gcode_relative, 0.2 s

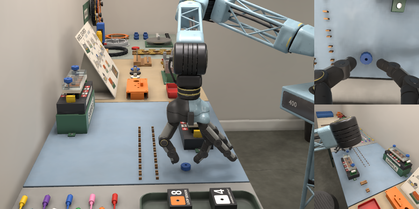R 588 3 44, 0 0 -100, -94 35 0, 39, tips 0 -32 175, 30 125 157, 0 30 178, -30 122 159. Camera 1044 862 558, -37 -86 -35, -92 39 0

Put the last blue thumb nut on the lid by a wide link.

G91 G1 X0.0 Y-0.1 Z-11.2 A0.0 B0.0 C0.0 S39.3
